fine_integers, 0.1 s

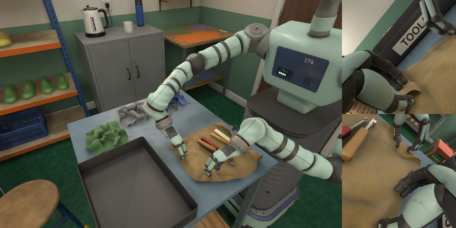R 594 -84 15, -16 2 -99, 2 100 1, 48, tips 13 9 104, 18 69 105, 3 71 106. L 554 60 22, 34 0 -94, -94 0 -34, 17, tips 13 -24 105, 18 -55 105, 4 -54 105. Base. Camera 881 332 576, -42 -68 -60, -85 53 -1
59421,-8410,1508,-327,-29825,-202,4825,1275,919,10406,1777,6933,10524,294,7075,10628,55388,5985,2156,-20281,20387,-3606,1739,1263,-2450,10465,1779,-5466,10523,365,-5430,10533,0,0,0

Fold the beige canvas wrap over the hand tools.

59258,-8436,3092,-1397,-30135,-33,4795,1278,934,10488,1773,6933,10521,269,7124,10651,55466,5876,2218,-20278,20383,-3606,872,1263,-2949,10465,1779,-4966,10523,365,-4930,10533,13,-2,1
